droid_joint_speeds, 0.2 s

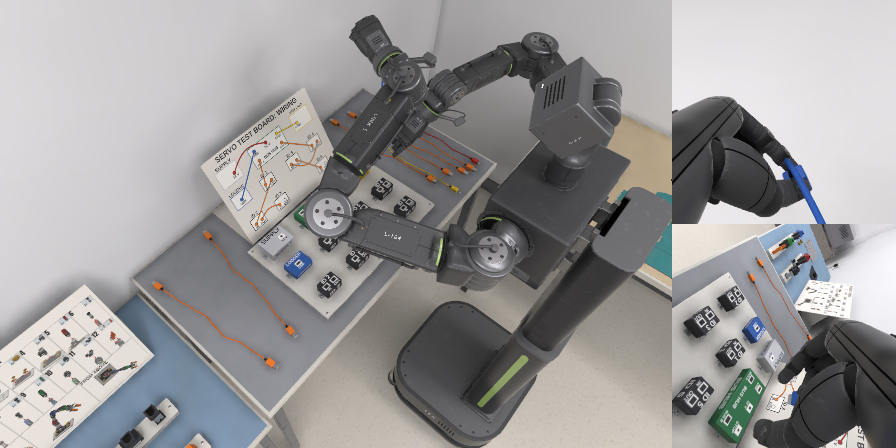R joints 87 46 -83 124 80 -54 -16, 444 -36 1093, 34 1 -94, -1 100 0, 22, tips 13 16 104, 13 63 105, 5 37 62, -9 34 53, -18 33 49. L joints 98 32 -63 116 26 -71 80, 552 6 1423, 74 -42 -52, -58 0 -82, 2, tips 15 -28 105, 14 -47 106, 5 -38 53, -9 -36 47, -18 -35 43. Torso joints 792. Base. Camera -28 724 2067, 38 -40 -84, -74 -67 -2

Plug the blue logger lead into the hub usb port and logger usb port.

[0.04, 0.10, 0.06, 0.02, 0.12, -0.05, 0.08, 0.73, 0.000, 0.000, 0.000, 0.000, 0.000, 0.000, 0.000, 0.000, 0.000, 0.000, 0.000, 0.000, -0.001, -0.003, 0.006, 0.00, 0.00, 0.00, 0.00, 0.00, 0.00, 0.00, 1.00, 0.000, 0.000, 0.000, 0.000, 0.000, 0.000, 0.000, 0.000, 0.000, 0.000, 0.000, 0.000, 0.000, 0.000, 0.000, 0.000, 0.000, 0.000, 0.00]
